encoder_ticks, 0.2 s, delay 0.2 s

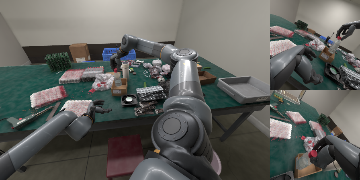R joints 63 95 -69 59 -60 55 153, 607 -564 997, 0 1 -100, 100 1 0, 14, tips 18 32 123, 25 68 125, 6 57 123, -14 43 57. L joints 72 12 -73 76 -150 25 -62, 500 -335 879, -14 -87 -48, -99 16 0, 66, tips 17 -6 123, 27 -88 125, 6 -88 125, -16 -88 121. Torso joints 568. Camera 100 -71 1337, 46 -65 -60, -82 -58 0
2764,3128,1267,2723,1370,2671,3794,14,18,32,123,25,68,125,6,57,123,-14,43,57,2869,2180,1214,2909,337,2332,1344,66,17,-6,123,27,-88,125,6,-88,125,-16,-88,121,568

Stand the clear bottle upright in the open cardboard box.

2799,3008,1257,2516,1346,2690,3762,0,21,66,106,23,41,115,6,48,118,-14,43,57,2869,2180,1214,2909,337,2331,1344,66,16,-6,123,27,-88,125,6,-89,125,-16,-89,121,568
